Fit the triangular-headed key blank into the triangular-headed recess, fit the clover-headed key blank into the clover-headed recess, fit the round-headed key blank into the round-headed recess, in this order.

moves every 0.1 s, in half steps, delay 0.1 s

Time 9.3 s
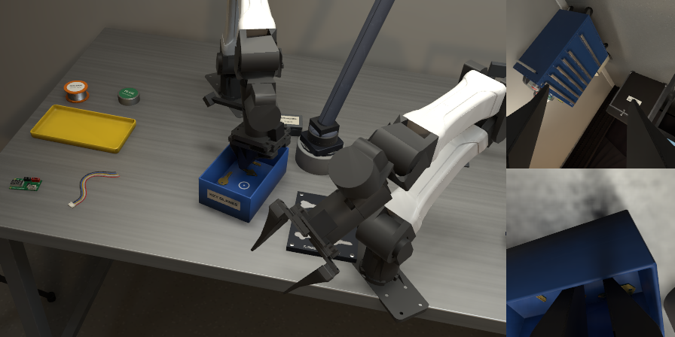C541 R508696473516598489553501585018 L513675385429562466565539435075

R495518509503502502500
R494528510
R496530511
R497524505503500502500
R498518503
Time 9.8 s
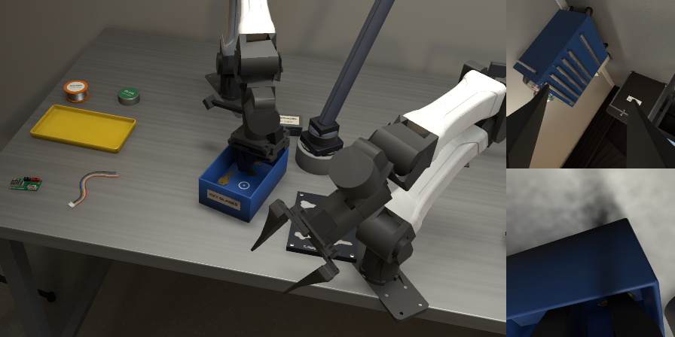C541 R507699474515598489554501584018 L513675385429562466565539435075

hold
R495518504
hold
hold
R498520503
R498522503503500502497
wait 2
R496522502503502502497
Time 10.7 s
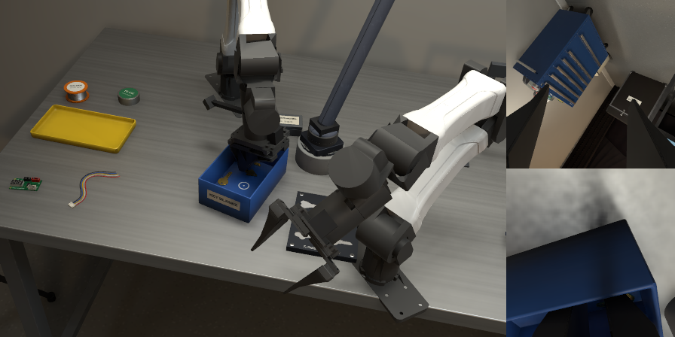C541 R508699474515598489553501585015 L513675385429562466565539435075

hold
R496522502503500502497
hold
R496522502502500504497
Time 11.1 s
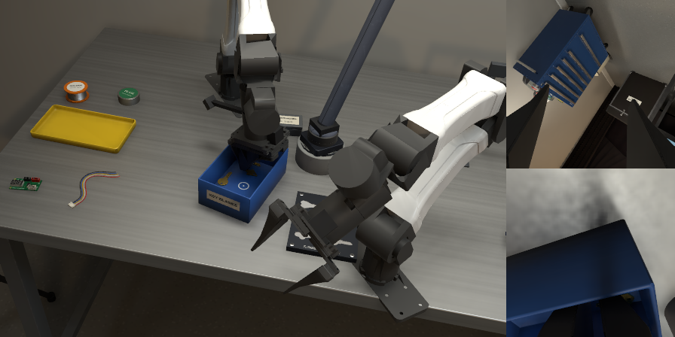C541 R507699474516598489554501584009 L513675385429562466565539435075

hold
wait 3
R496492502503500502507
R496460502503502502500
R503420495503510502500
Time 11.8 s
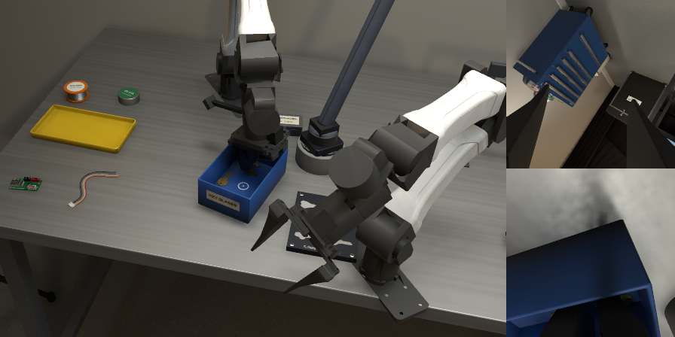C541 R507699474515598490554500584006 L513675385429562466565539435075

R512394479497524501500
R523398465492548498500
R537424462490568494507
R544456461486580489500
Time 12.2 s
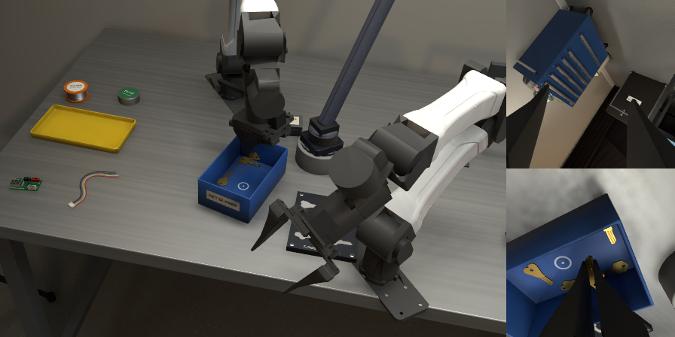C541 R509685472514599491566498575007 L513675385429562466565539435075

R544480461483582485500
R543492460482582480500
R542494458481580477500
R544494461485580475500
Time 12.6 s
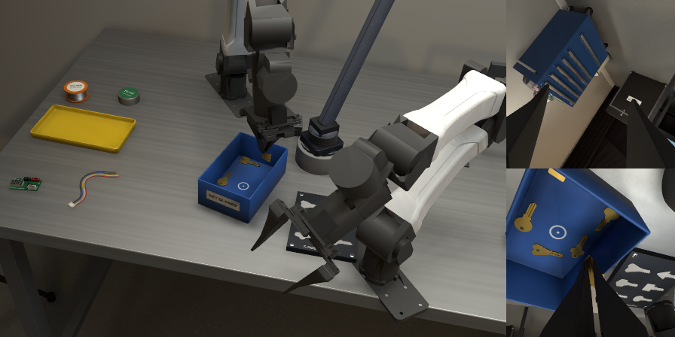C541 R517680465514596475594495533006 L513675385429562466565539435075

R546494462490582473500
R544494461500582477500
R543496460511582478500
R545500457519580484500
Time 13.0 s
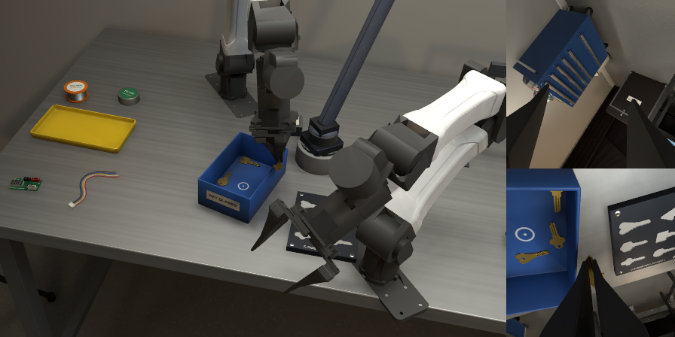C541 R525679458512592463596480481006 L513675385429562466565539435075

R545502457526580488500
R543502460532578494500
R542502462533578499500
R542504462533580504500
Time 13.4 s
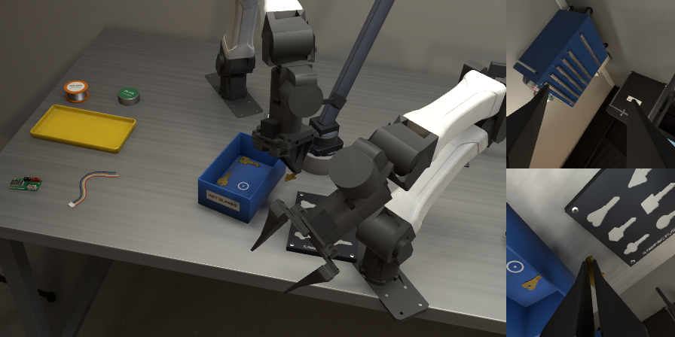C541 R532679451504596473571479433006 L513675385429562466565539435075

R543514463529580506500
R542540465519578507500
R537566469512572507500
R524576479508548507500
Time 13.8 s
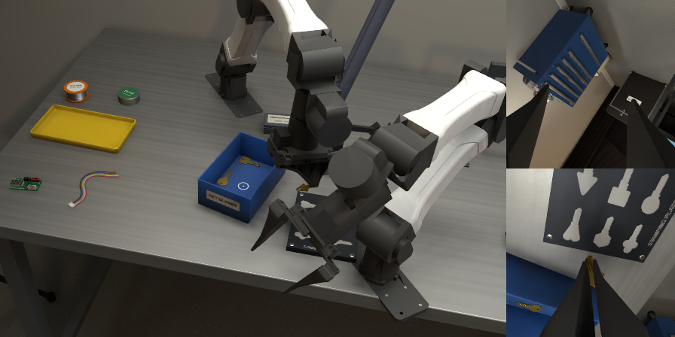C541 R540681443493599491528493404006 L513675385429562466565539435075

R512568488504524505500
R504544493
hold
R501518503
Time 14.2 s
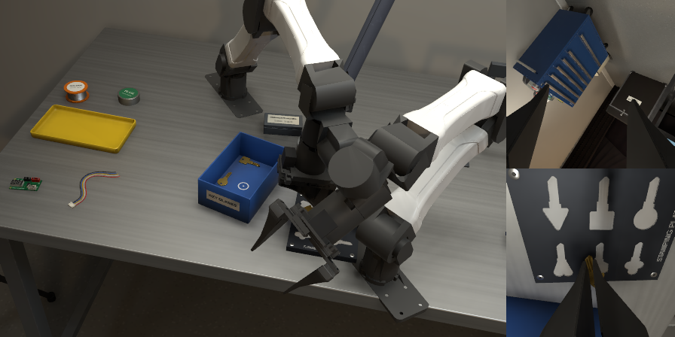C541 R543691440490599495507496400006 L513675385429562466565539435075

hold
R500518504
R503526507504502505500
R505532510506502509500
R507536511508502510500
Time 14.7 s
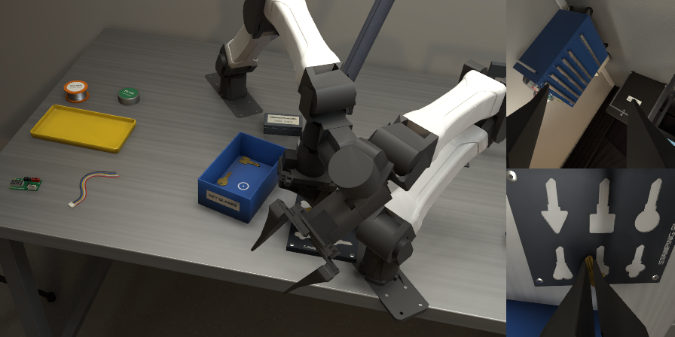C541 R543692440489599496506496400006 L513675385429562466565539435075

R507534511508500510500
R507526504
R506518501502500504510
hold
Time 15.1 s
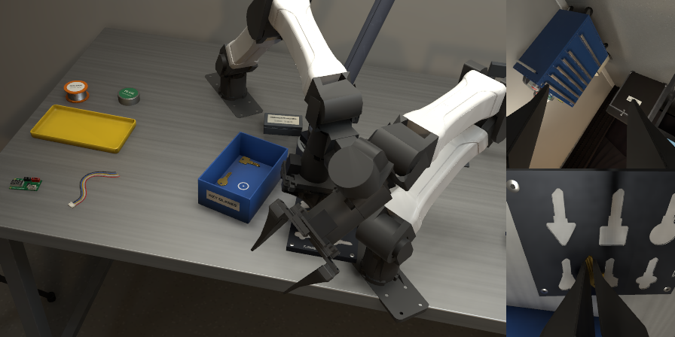C541 R544696442485599499506500400006 L513675385429562466565539435075

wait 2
R504516500
R504508500
R504502500
R504502500
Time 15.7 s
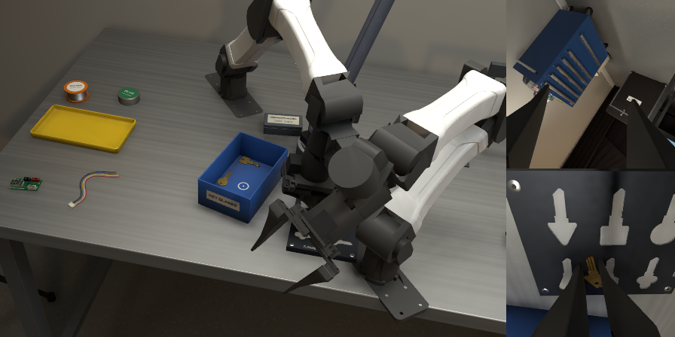C541 R544695442485599499506500400016 L513675385429562466565539435075

hold
hold
hold
R501486503
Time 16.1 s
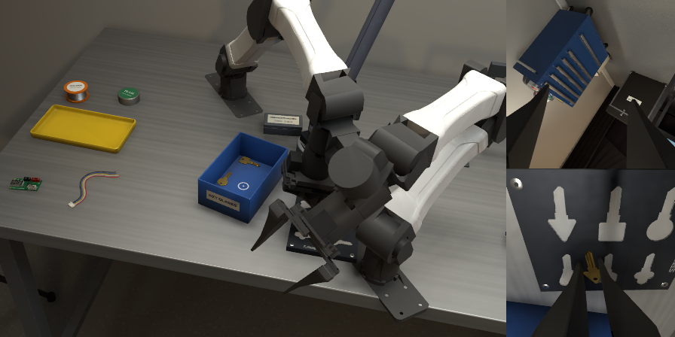C541 R544694442485599499506500400016 L513675385429562466565539435075

R494456506501502503500
R475432518498504503500
R453420532492506505500
R425418546482510506500
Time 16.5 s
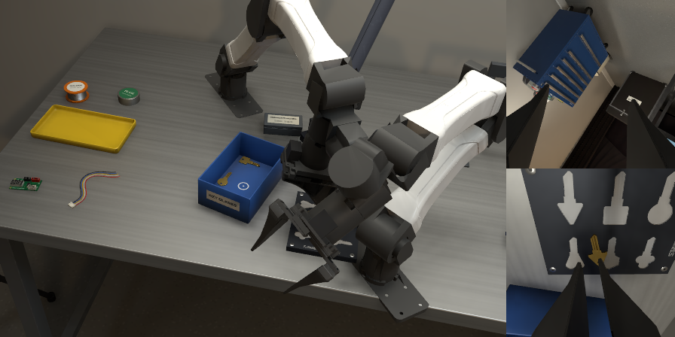C541 R542688444483599501505502400016 L513675385429562466565539435075

R403432556474512508500
R392458563468514511500
R390476567463514511500
R389488571463514511500
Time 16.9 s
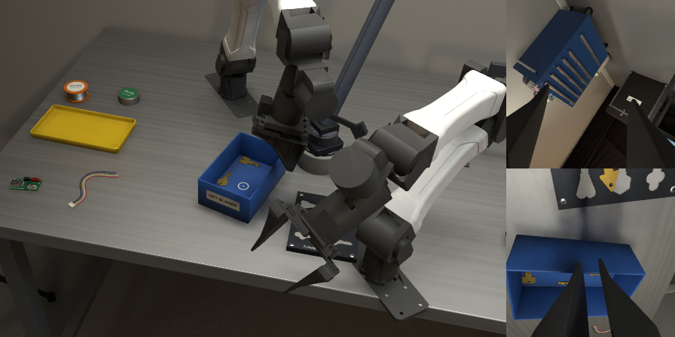C541 R525677454478596485498485401016 L513675385429562466565539435075

R391492572464512509500
R391492572466512510500
R391492572467512508500
R389490571473512507500
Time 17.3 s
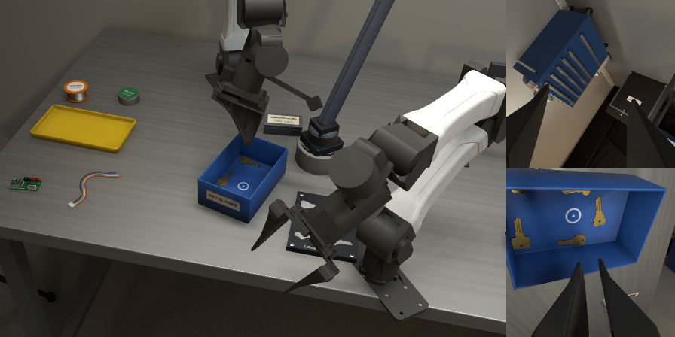C541 R505675467471589466491462408016 L513675385429562466565539435075

R392492570480512506500 L498496503500502500495
R392492570488512504500 L491484523502510501500
R395494570493512503500 L481466547503520499486
R396492568502510501500 L472452581507532497500
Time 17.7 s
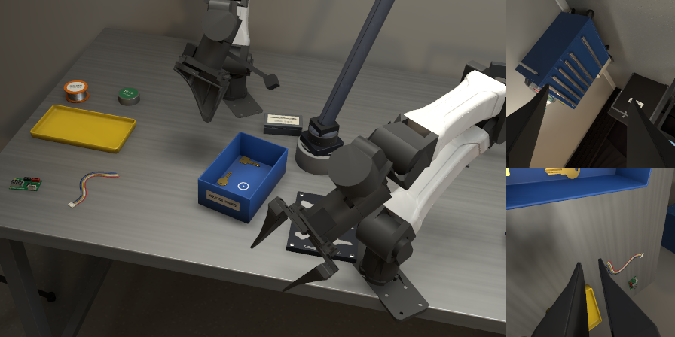C541 R485672480464583458485450414016 L512674387428563470563539433075

R397494571507510500500 L471444606508542495475
R397494571514510499500 L482458622509546489500
R397488571516512500500 L499474630509546482487
R391480568515512502500 L517490634507548476500
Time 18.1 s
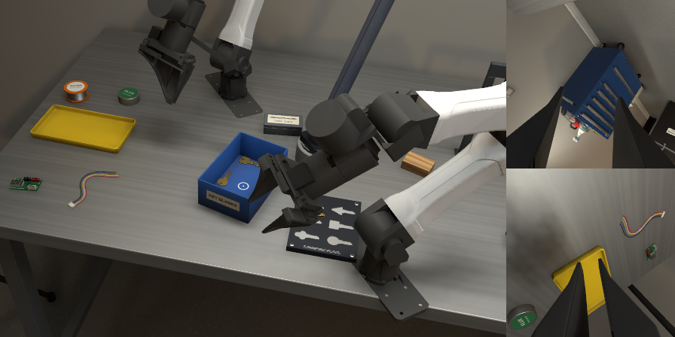C541 R465672493461586466479456413016 L509666408426567494543540419040

R392480566513510501500 L533502627505546473487
R391484568511510502500 L550520619500546469500
R395486565506510501500 L563534605495542466492
R412488557502508501500 L575552589488540462500
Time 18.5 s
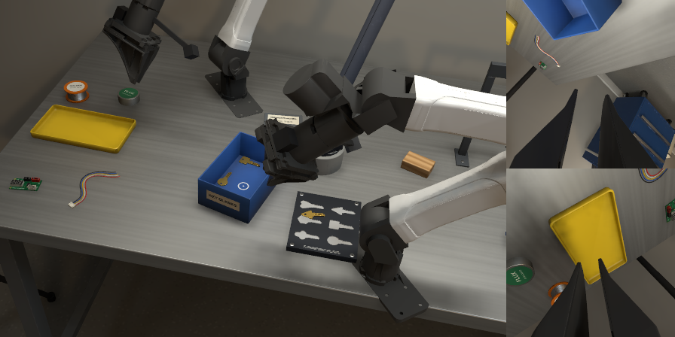C541 R445669506457587476473463411016 L516669431442579518521536409017

R430488542498506503500 L583566571480536460500
R458490524 L588582551472532457500
L593596532464526455500
L580594511462518458500
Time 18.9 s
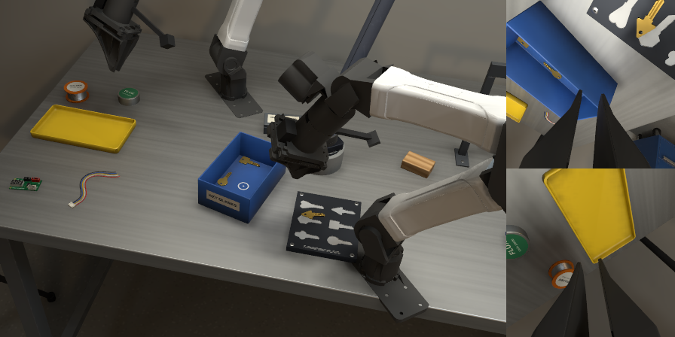C541 R435668513456587478470463412016 L531681444467593517505520402017

L561576495466508468500
L537546492477502479500
hold
hold
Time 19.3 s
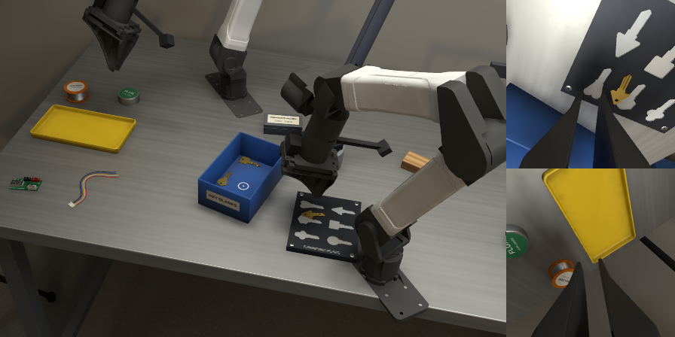C541 R435668514456587478470463412016 L540692444485599501501501400017

hold
L501506487496516495505
L495506478494534494511
L486508468491556492500
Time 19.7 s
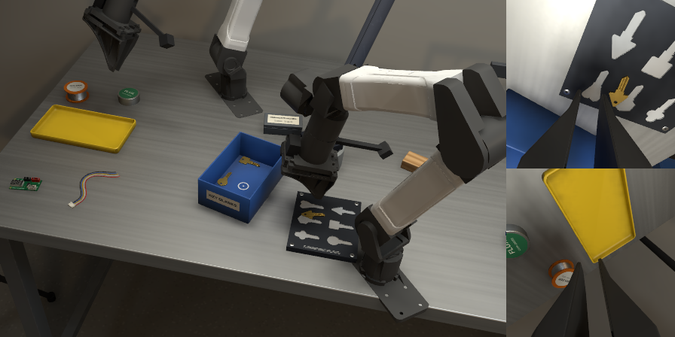C541 R435668514456587478470463412016 L540693443486599501495500400028

L478510466492566493500
L479518473494558494500
L482526484499540497500
L492526493499520497500
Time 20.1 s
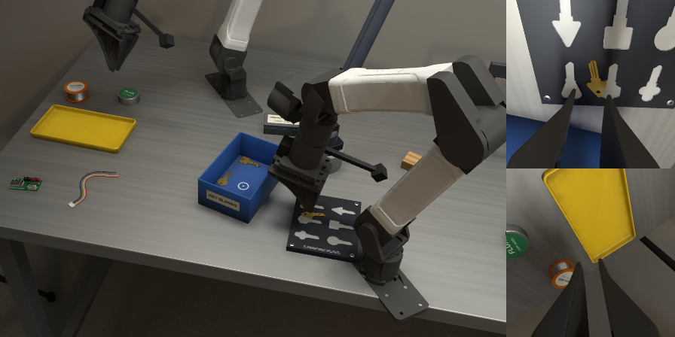C541 R435668514456587478470463412016 L536695438490599500459496409028

hold
hold
L501504498501502498500
hold
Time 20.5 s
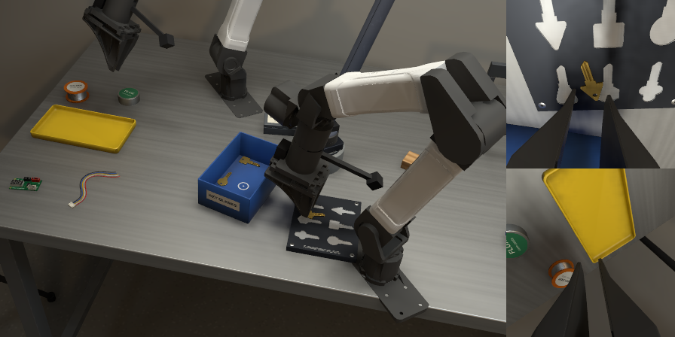C541 R435668514456587478470463412016 L535697437490599500454495411028

hold
L504512500
L507516500504500498500
L507520500
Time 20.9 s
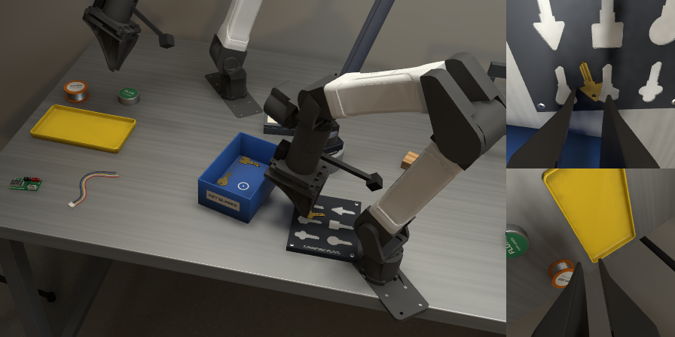C541 R435668514456587478470463412016 L535697437490599500454496411028

L504516500
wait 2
L504516500
L505518499501500498497
hold
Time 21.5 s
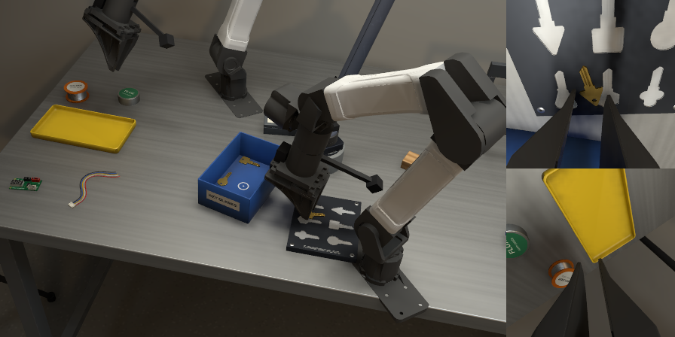C541 R435668514456587478470463412016 L536698437491600501454497411026

L504518498501502498497
hold
L503518495500500500497
hold
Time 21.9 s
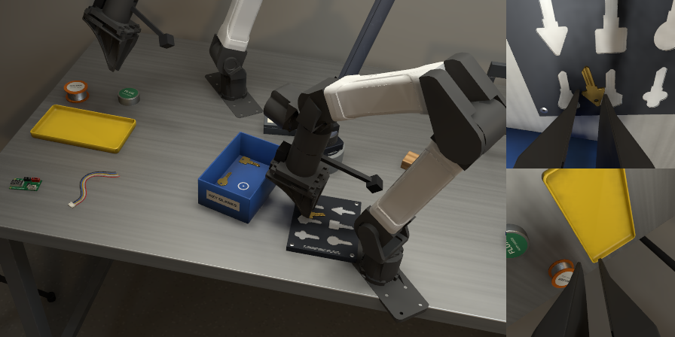C541 R435668514456587478470463412016 L536698438491600502453498412020

L505518496499500497497
hold
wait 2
L504492498
L510470499499502497500
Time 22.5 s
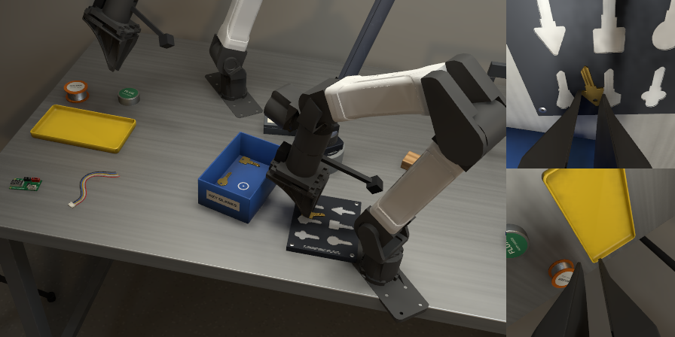C541 R435668514456587478470463412016 L536698437491600502453498412019

L541468509500514488500
L567480524503526483500
L574496533504530481500
L558504528504524486500
